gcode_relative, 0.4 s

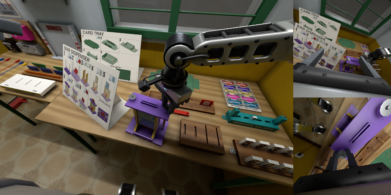R 365 -37 196, 1 -3 -100, 79 61 -1, 27. L 318 314 447, 77 -41 -50, -33 -91 24, 110. Base. Camera 116 9 524, 66 8 -75, 12 -99 0

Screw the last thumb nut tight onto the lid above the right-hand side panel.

T1 G91 G1 X-4.1 Y-5.2 Z-0.6 A0.0 B0.0 C0.0 S0.3
